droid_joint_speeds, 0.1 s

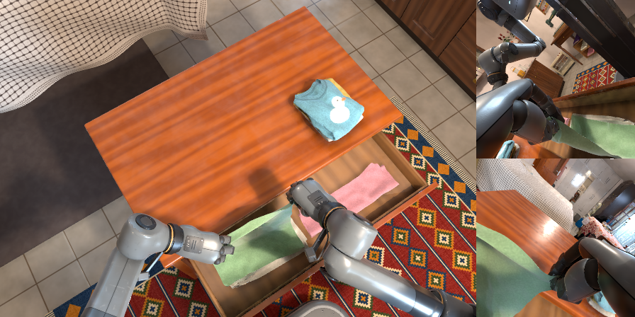R joints -8 14 -33 123 -19 -70 37, 485 -126 890, 17 -1 -99, 99 -2 17, 0, tips 15 48 120, 24 56 125, 6 54 124, -13 50 121. L joints 79 51 -119 75 -11 65 31, 491 99 877, 0 -35 -94, 73 65 -24, 0, tips 12 -49 120, 24 -51 123, 6 -59 126, -13 -49 121. Torso joints 693. Base. Camera 348 119 1834, 31 -18 -93, -53 -85 -1

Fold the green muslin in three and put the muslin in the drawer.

[0.07, -0.01, 0.06, -0.23, 0.00, 0.25, 0.07, 1.00, 0.000, 0.000, 0.000, 0.000, 0.000, 0.000, 0.000, 0.000, 0.000, 0.000, 0.000, 0.000, -0.12, -0.13, 0.05, -0.28, 0.10, 0.02, -0.08, 1.00, 0.000, 0.000, 0.000, 0.000, 0.000, 0.000, 0.000, 0.000, 0.000, 0.000, 0.000, 0.000, 0.000, 0.000, 0.000, 0.00]
